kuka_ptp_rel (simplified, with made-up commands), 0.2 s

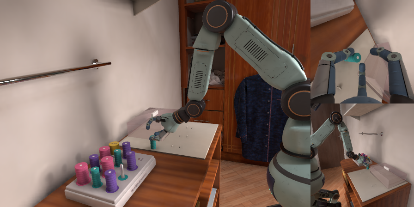R joints 6 27 132 -8 -46 63, 527 -38 87, 83 0 -56, 28 -87 41, 45, tips 0 -31 147, 26 15 146, -27 15 147. Torso joints 149. Base. Camera 104 786 486, 42 -87 -27, -91 -42 -7

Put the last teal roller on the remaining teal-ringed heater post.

PTP_REL {A1 -0.10, A2 2.02, A3 -0.93, A4 0.27, A5 -1.07, A6 -0.25}
GRIP(26.3)
SET_thumb({thumb_x 0.0, thumb_y 12.1, thumb_z 0.0})
SET_index({index_x -10.1, index_y -6.1, index_z 0.1})
SET_middle({middle_x 9.5, middle_y -6.3, middle_z 0.1})
